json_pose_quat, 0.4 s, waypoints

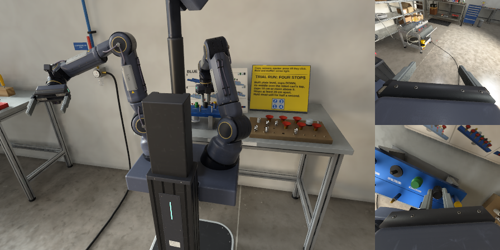R 469 -9 98, 0 0 -100, 53 -85 0, 24. L -169 476 296, -86 -32 -41, -35 94 0, 110. Base. Camera -784 -235 608, 86 24 -46, 24 -97 -4
{"right": {"position": [0.469, -0.009, 0.098], "rotation": [0.000, 0.962, 0.273, 0.001], "gripper": 0.024}, "left": {"position": [-0.169, 0.476, 0.296], "rotation": [0.535, 0.148, -0.826, 0.096], "gripper": 0.110}, "base": [0.000, 0.000, 0.000]}

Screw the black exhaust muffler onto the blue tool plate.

{"right": {"position": [0.469, -0.009, 0.099], "rotation": [-0.001, 0.961, 0.275, 0.000], "gripper": 0.036}, "left": {"position": [-0.169, 0.475, 0.297], "rotation": [0.535, 0.145, -0.827, 0.094]}, "base": [0.000, -0.001, -0.001]}
